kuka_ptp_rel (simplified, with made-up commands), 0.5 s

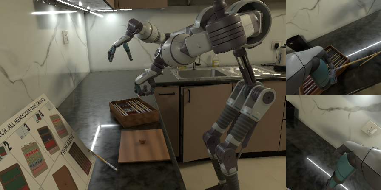R joints 74 65 -40 121 -124 82 -135, 676 -332 1067, 0 0 -100, 100 0 0, 119, tips 21 -14 152, 30 130 154, 6 130 154. L joints 111 52 -108 129 43 -61 89, 585 89 905, -11 -17 -98, -99 10 9, 0, tips 24 -47 132, 27 -68 135, 9 -55 81. Torso joints 471. Base. Camera 814 1361 1284, -16 -95 -28, -98 18 -4

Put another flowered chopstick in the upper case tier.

R: PTP_REL {A1 0.11, A2 0.02, A3 0.07, A4 0.01, A5 0.08, A6 0.06, A7 -0.03}
L: PTP_REL {A1 2.28, A2 7.04, A3 0.32, A4 -5.99, A5 7.72, A6 -0.18, A7 -0.34}
L: GRIP(0.2)
